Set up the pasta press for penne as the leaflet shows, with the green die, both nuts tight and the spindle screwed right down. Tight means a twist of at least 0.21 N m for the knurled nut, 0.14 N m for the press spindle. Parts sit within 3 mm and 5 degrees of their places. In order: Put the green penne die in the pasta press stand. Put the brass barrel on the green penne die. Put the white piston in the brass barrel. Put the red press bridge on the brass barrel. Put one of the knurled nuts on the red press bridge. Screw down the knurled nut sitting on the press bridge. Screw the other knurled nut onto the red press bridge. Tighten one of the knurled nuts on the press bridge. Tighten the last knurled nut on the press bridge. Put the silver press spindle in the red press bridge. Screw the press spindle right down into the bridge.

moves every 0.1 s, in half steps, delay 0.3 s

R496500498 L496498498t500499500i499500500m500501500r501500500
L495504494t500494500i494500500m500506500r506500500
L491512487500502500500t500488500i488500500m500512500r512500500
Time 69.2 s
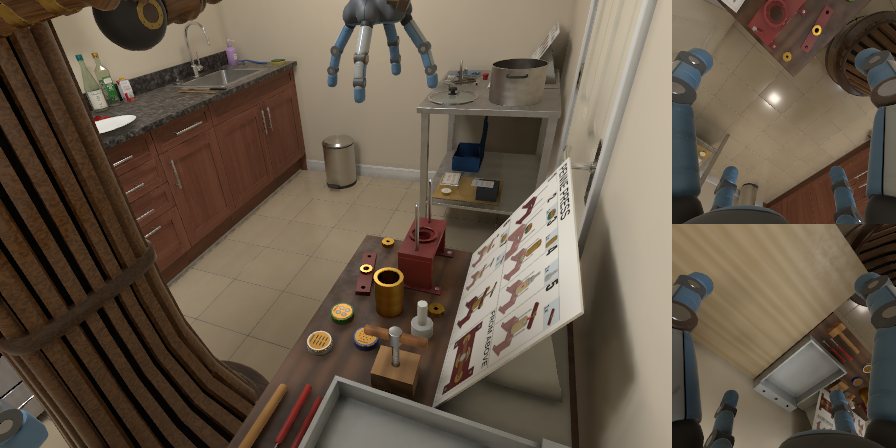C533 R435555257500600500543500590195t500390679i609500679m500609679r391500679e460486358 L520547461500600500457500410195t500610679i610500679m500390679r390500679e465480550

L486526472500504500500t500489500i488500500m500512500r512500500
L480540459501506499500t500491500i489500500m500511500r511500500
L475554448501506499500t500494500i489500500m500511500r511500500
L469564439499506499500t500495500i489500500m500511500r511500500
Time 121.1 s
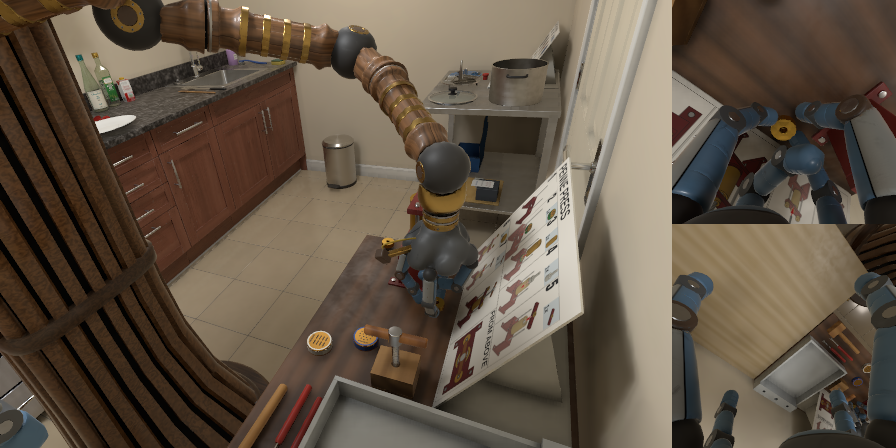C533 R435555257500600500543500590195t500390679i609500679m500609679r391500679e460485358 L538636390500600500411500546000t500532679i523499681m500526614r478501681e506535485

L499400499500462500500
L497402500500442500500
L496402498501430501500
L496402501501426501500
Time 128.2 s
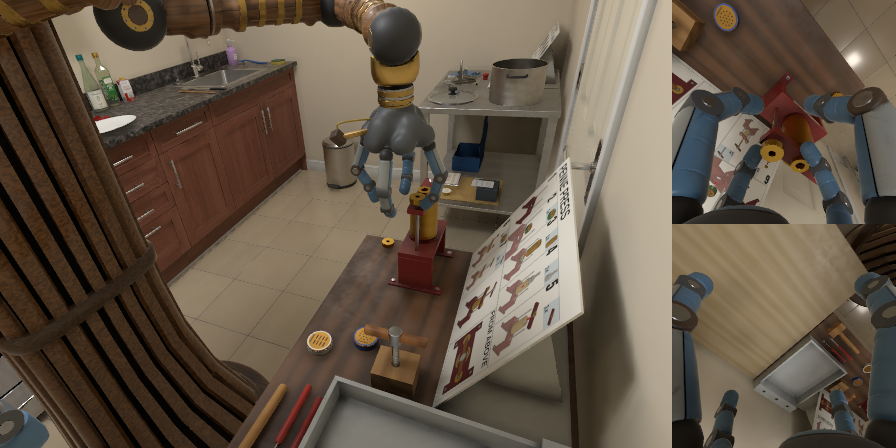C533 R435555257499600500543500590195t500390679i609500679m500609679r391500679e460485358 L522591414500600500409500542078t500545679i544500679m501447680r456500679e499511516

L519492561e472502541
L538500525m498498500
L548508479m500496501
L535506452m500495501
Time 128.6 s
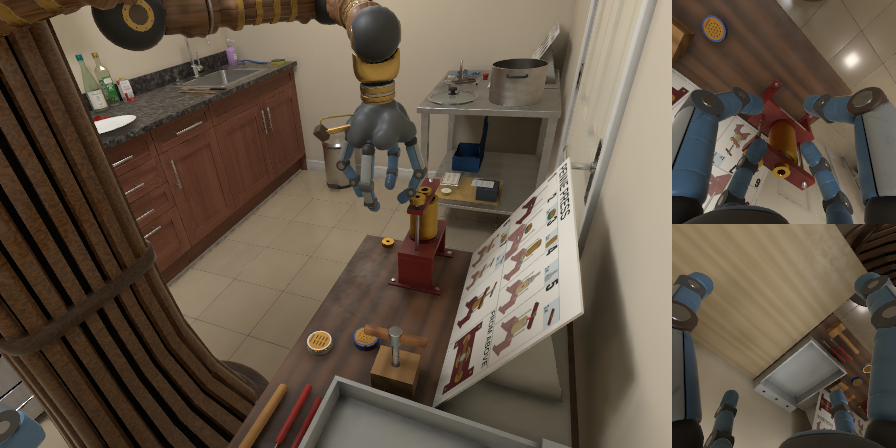C533 R435555257500600500543500590195t500390679i609500679m500609679r391500679e460485358 L516590422501600500409500542065t500545679i545500679m501460678r456500679e494510523

L511502447
L486498454m504495501
L466498466m509497501
L457498485m510503500
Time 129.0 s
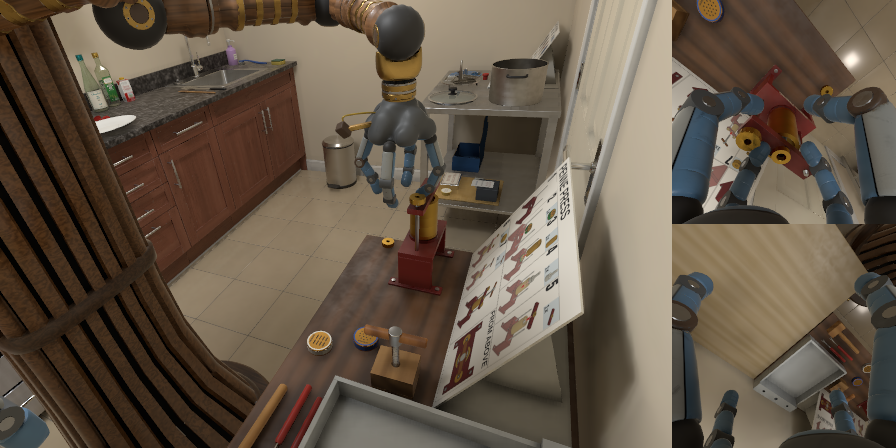C533 R435555258500600500543500590195t500390679i609500679m500609679r391500679e460485358 L526592422499600500409499542066t500545679i545500679m495459678r456500679e496511520

L456498505m507508499
L461494522m503510498
L471492537m500511498
L494492554m498509498
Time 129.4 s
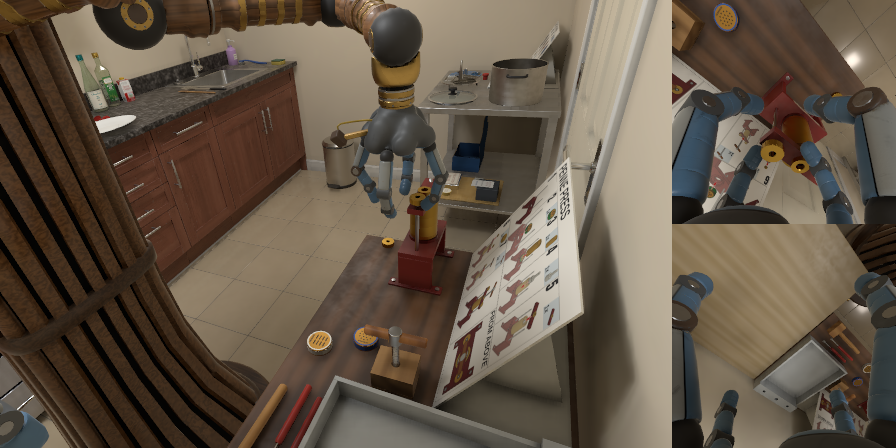C533 R435555257500600500543500590195t500390679i609500679m500609679r391500679e460485358 L522592414500600500409500542078t500545679i545500679m500447681r456500679e499511515

L517492560m498507498e471502545
L537500526m497502499
L548508481m495497501
L535506455m495496501
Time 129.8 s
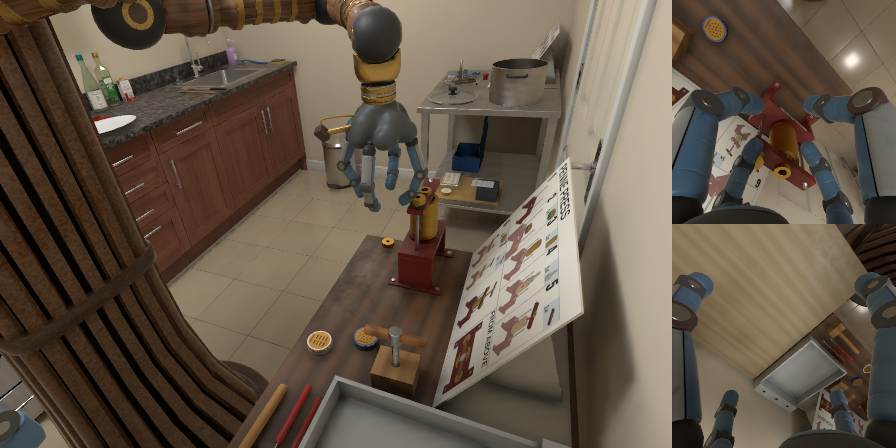C533 R435555257500600500543500590195t500390679i609500679m500609679r391500679e460485358 L517590421500600500410500543066t500545679i545500679m507459678r456500679e494510523

L511502447m498491503
L486500451m503491503
L468498461m509492503
L456498483m510500500
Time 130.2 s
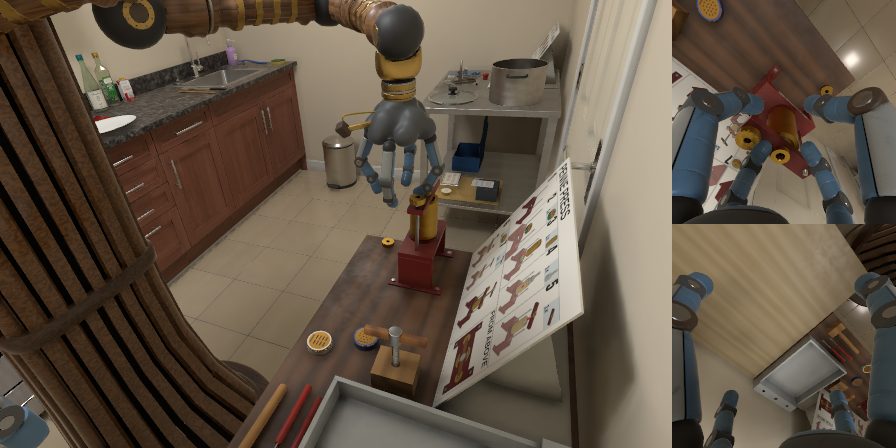C533 R435555258500600500543500590195t500390679i609500679m500609679r391500679e460485358 L526591422500600500409500542063t500545679i545500679m497462677r456500679e496511521

L453498505m507505499
L461496522m505508498
L472494538m501510498
L493490555m499510497e474498542
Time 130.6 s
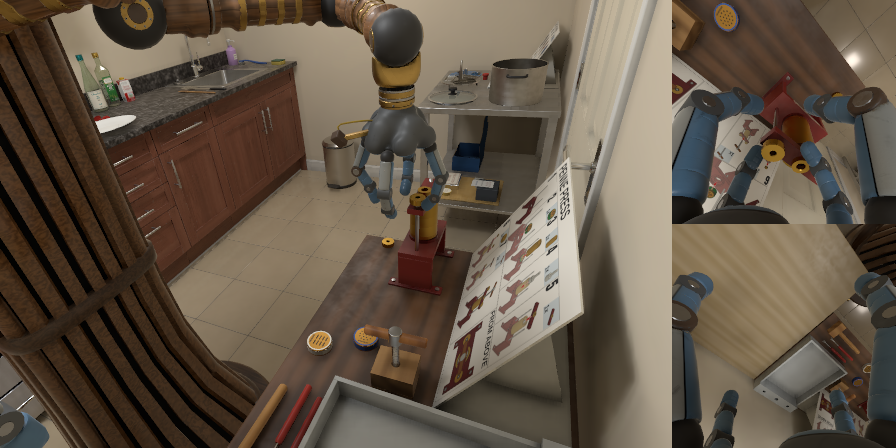C533 R435555257500600500543500590195t500390679i609500679m500609679r391500679e460485358 L522592414500600501409500542079t500545679i545500679m499446681r456500679e499511515

L515490562m497509498e471502545
L538500528m495503499e494506508
L548508481m495499501
L534506454m495497501
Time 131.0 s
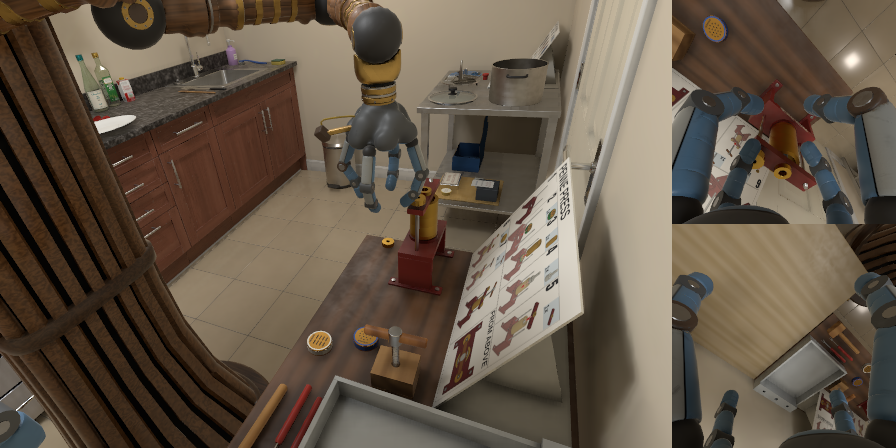C533 R435555257500600500543500590195t500390679i609500679m500609679r391500679e460485358 L517591421500600500410500543068t500545679i545500679m509457678r456500679e494510523

L510504445m498492503
L486502451m503491503
L467498463m509493502
L456498483m510500500
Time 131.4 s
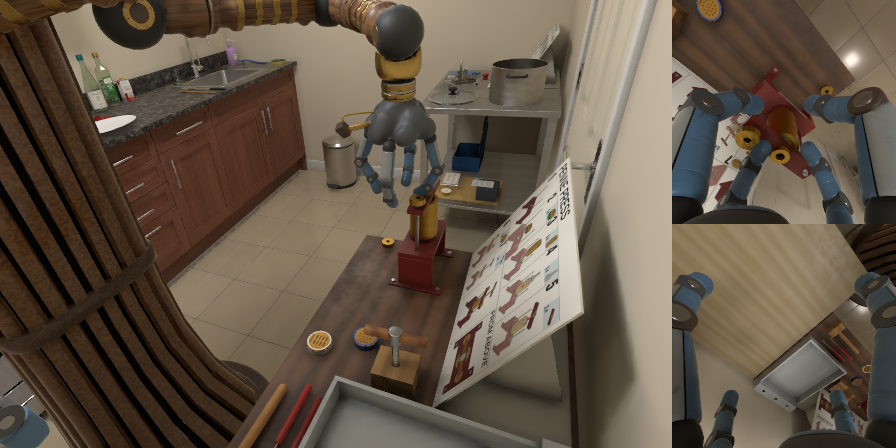C533 R435555258500600500543500590195t500390679i609500679m500609679r391500679e460485358 L526591422500600500409500542063t500545679i545500679m497462677r456500679e495511521

L456496505m507506499
L461494522m504509498
L471494537m501510498
L493492555m498510498
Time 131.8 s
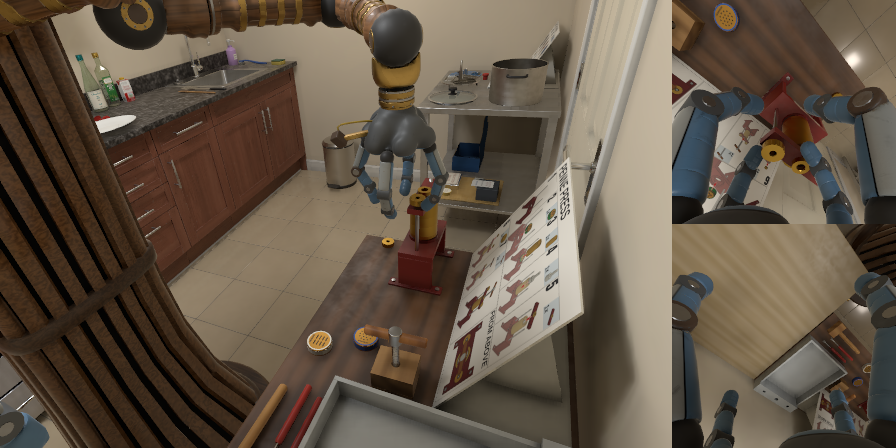C533 R435555257500600500543500590195t500390679i609500679m500609679r391500679e460485358 L522592414500600501409500542079t500545679i545500679m499446681r456500679e499511515

L515490562m494508498
L537500526m492503500e495504507
L546508480m496499500e522514467
L532506455m498497501
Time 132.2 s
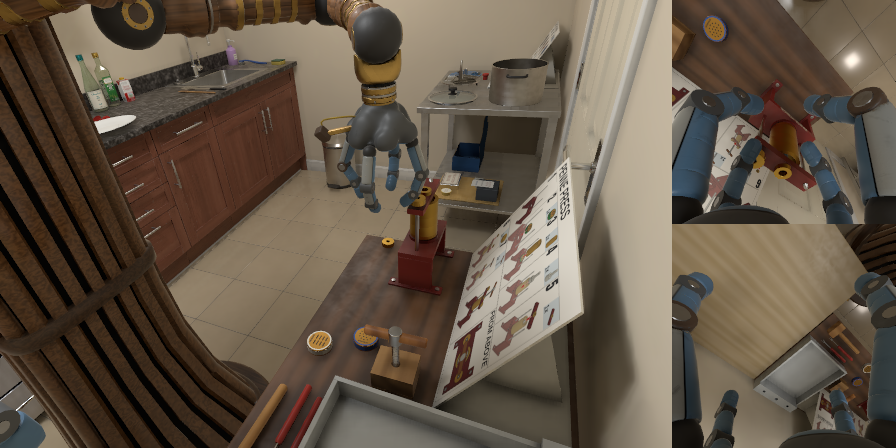C533 R435555257500600500543500590195t500390679i609500679m500609679r391500679e460485358 L517591421500600500410500543068t500545679i545500679m509457678r456500679e494510523

L510500448m501494502
L486498454m504494502
L467498463m506496501
L456498483m507502500
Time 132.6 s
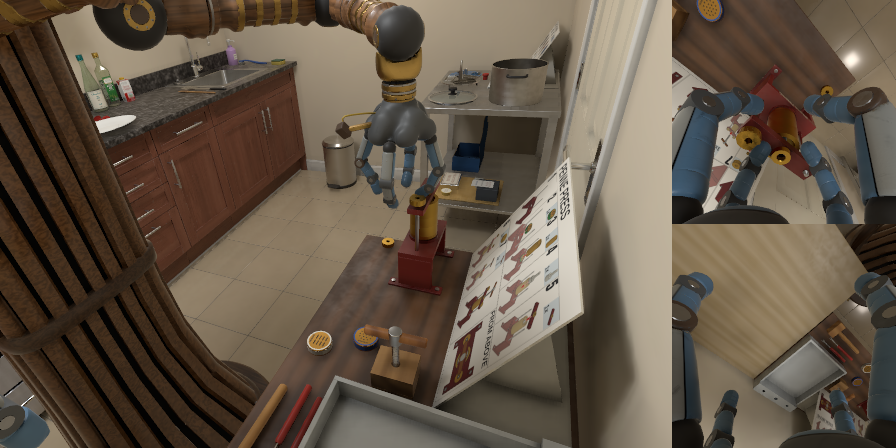C533 R435554258500600500543500590195t500390679i609500679m500609679r391500679e460485358 L525592423500600500409500542065t500545679i545500679m498460677r456500679e496511521

L456498502m507507498
L471498507m506510498
Lm503512497
Lm500509498
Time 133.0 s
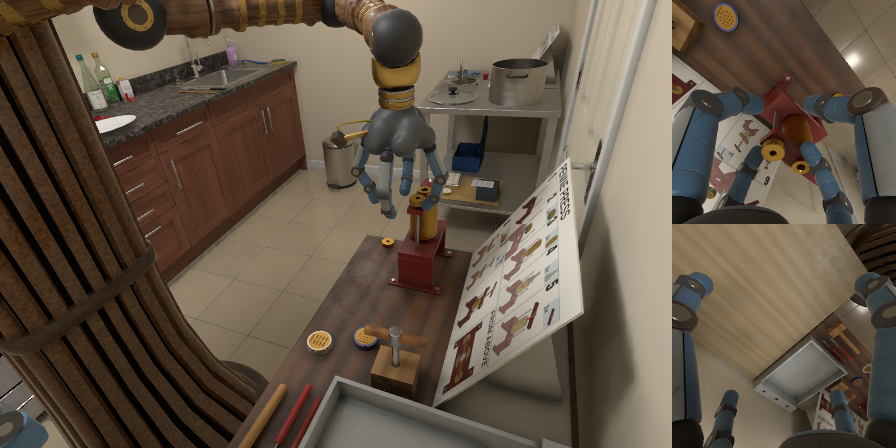C533 R435555257500600500543500590195t500390679i609500679m500609679r391500679e460485358 L522592414500600500409500542079t500545679i545500679m498446681r456500679e499511515

L497498500m499506498
L494498503m498503499
L486496515m497501500
L480492531m496500500
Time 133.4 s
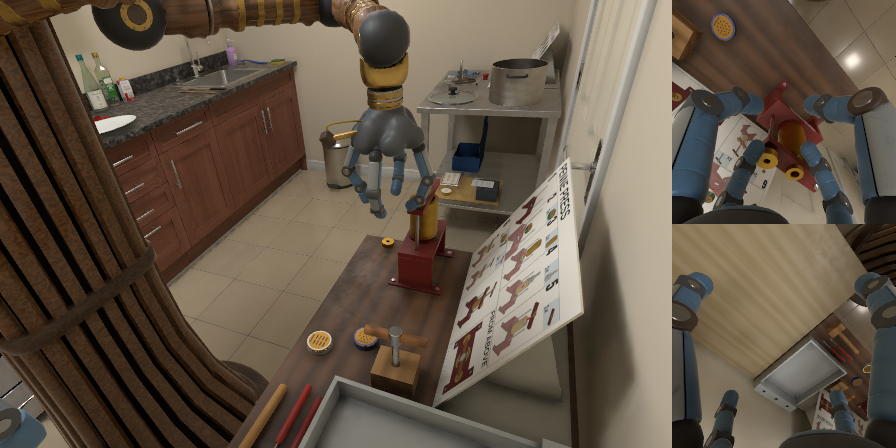C533 R435554258500600500543500590195t500390679i609500679m500609679r391500679e460485358 L518592415500600500409500542068t500545679i545500679m505457678r456500679e498511517

L493490552m496499501
L515492559m495498501e472498544
L537500523m498497501e495506507
L548506479m499497501e522512467
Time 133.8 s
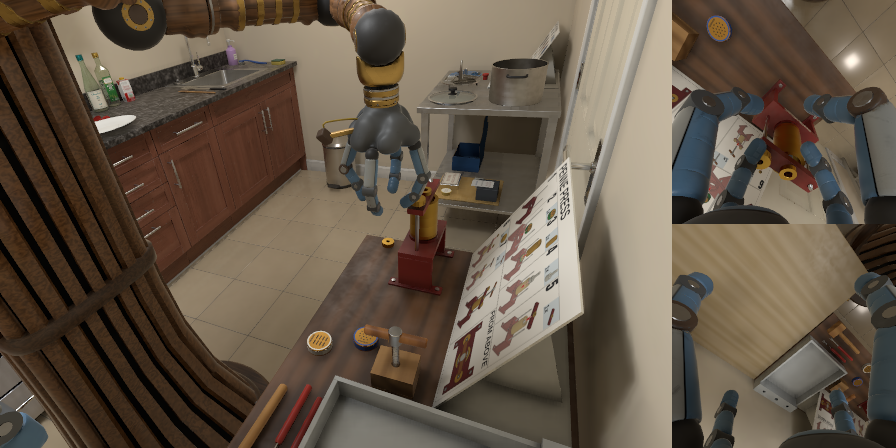C533 R435555257500600500543500590195t500390679i609500679m500609679r391500679e460485358 L516591418500600500409500542066t500545679i545500679m504459678r456500679e496510520

L535506452
L511504447
L486498454m504498500
L466496466m505499500
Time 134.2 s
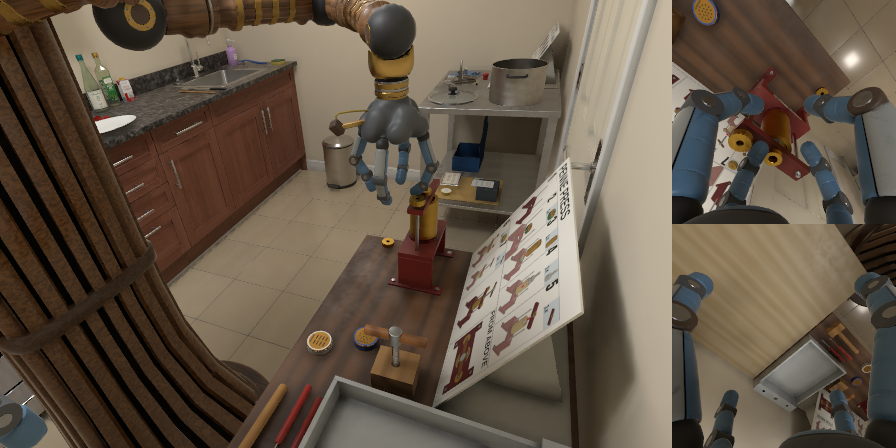C533 R435554258500600500543500590195t500390679i609500679m500609679r391500679e460485358 L524591424500600500409500542068t500545679i545500679m499457679r456500679e494511523

L456496483m506504499
L455496503m507509498
L461496522m505512497
L471494537m501513497
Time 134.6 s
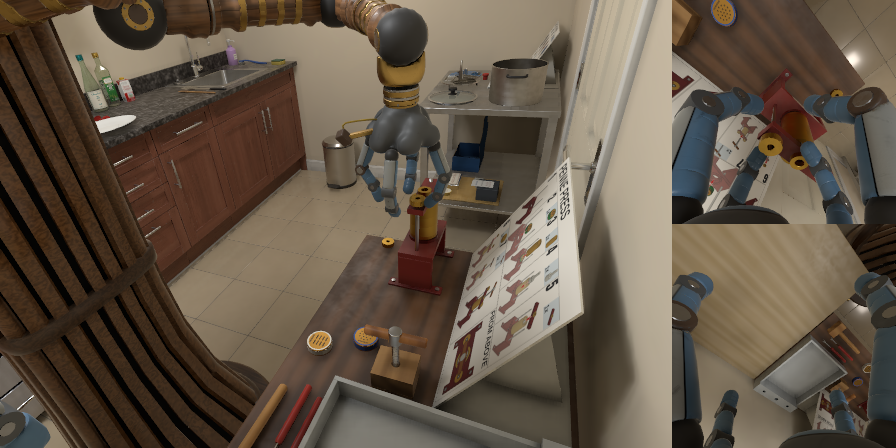C533 R435555257499600500543500590195t500390679i609500679m500609679r391500679e460485358 L524592415500600501409500541077t500545679i545500679m495448680r456500679e499511516

L493492555m499510498
L515492559m498506499
L536498522m497499501
L546506480m496496501e522512467
